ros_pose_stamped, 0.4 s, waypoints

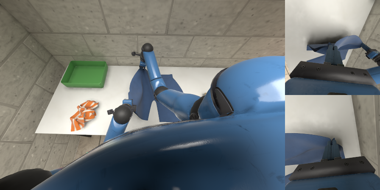R 651 -239 146, 20 13 -97, 86 -50 11, 4. L 337 -40 211, 48 -23 -85, 77 -35 53, 4. Base. Head -22 63. Camera 89 -24 814, 42 -17 -89, -38 -93 0
right_pose: {position: {x: 0.6506, y: -0.2386, z: 0.1463}, orientation: {x: -0.858, y: -0.499, z: -0.120, w: 0.008}}
right_gripper: {position: 0.0042}
left_pose: {position: {x: 0.3371, y: -0.0400, z: 0.2114}, orientation: {x: 0.807, y: 0.521, z: 0.148, w: 0.235}}
left_gripper: {position: 0.0037}
base: {forward: 0.0000, left: 0.0000, turn_left: 0.000}
head: {pan: -0.385, tilt: 1.099}

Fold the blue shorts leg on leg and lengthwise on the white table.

right_pose: {position: {x: 0.6506, y: -0.2458, z: 0.1469}, orientation: {x: -0.842, y: -0.504, z: -0.186, w: 0.053}}
right_gripper: {position: 0.0021}
left_pose: {position: {x: 0.3334, y: -0.0438, z: 0.2132}, orientation: {x: 0.799, y: 0.529, z: 0.180, w: 0.224}}
left_gripper: {position: 0.0027}
base: {forward: 0.0001, left: -0.0001, turn_left: 0.000}
